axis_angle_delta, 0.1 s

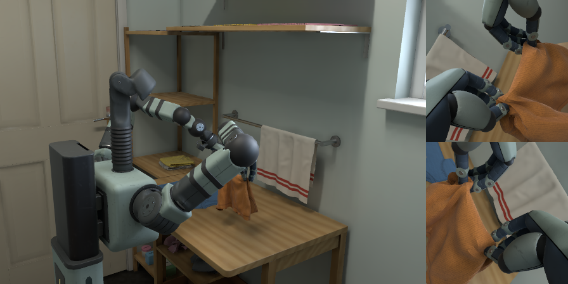R 487 -87 221, 11 5 -99, 87 47 12, 0, tips 14 39 102, 19 52 106, 1 47 105, -11 41 102. L 485 19 226, 10 -6 -99, -86 50 -12, 0, tips 14 -40 101, 18 -51 105, 2 -47 104, -10 -44 102. Base. Camera -437 -1176 726, 56 79 -25, 82 -58 1

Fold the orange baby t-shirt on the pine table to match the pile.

right position: -2.2 0.0 -0.1; rotation: -0.49 0.87 0.04 5.7; thumb: 0.5 3.0 -2.0; index: -0.3 -2.8 -1.3; middle: 0.3 -1.2 -0.6; ring: 0.0 0.0 0.0
left position: -2.2 0.0 -0.1; rotation: 0.48 0.88 -0.05 5.6; thumb: 0.4 -2.7 -1.9; index: -0.1 2.4 -1.1; middle: 0.1 0.8 -0.4; ring: 0.0 0.0 0.0
